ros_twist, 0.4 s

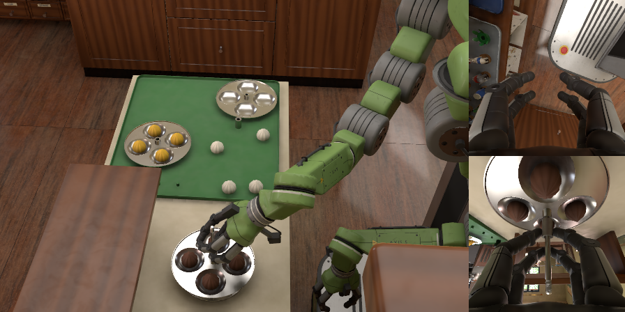R 530 308 924, 67 4 -74, -6 100 0, 13, tips 18 -13 147, 18 16 146, -18 6 146, -18 -6 146. L 213 188 560, 0 0 -100, -94 -34 0, 39, tips 18 27 147, 18 -27 147, -18 -27 147, -18 27 147. Base. Camera 397 997 1889, 8 -70 -71, -99 -12 1

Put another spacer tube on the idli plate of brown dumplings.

right_twist: {linear: {x: 0.000, y: 0.000, z: -0.012}, angular: {x: 0.00, y: 0.00, z: 0.00}}
right_gripper: {position: 0.019}
right_thumb: {thumb_x: 0.000, thumb_y: -0.027, thumb_z: 0.008}
right_index: {index_x: 0.000, index_y: 0.033, index_z: 0.010}
right_middle: {middle_x: 0.000, middle_y: 0.027, middle_z: 0.009}
right_ring: {ring_x: 0.000, ring_y: -0.027, ring_z: 0.010}
left_twist: {linear: {x: 0.000, y: 0.000, z: 0.000}, angular: {x: 0.00, y: 0.00, z: 0.00}}
left_gripper: {position: 0.039}
left_thumb: {thumb_x: 0.000, thumb_y: 0.000, thumb_z: 0.000}
left_index: {index_x: 0.000, index_y: 0.000, index_z: 0.000}
left_middle: {middle_x: 0.000, middle_y: 0.000, middle_z: 0.000}
left_ring: {ring_x: 0.000, ring_y: 0.000, ring_z: 0.000}
cmd_vel: {linear: {x: 0.000, y: 0.000}, angular: {z: 0.000}}
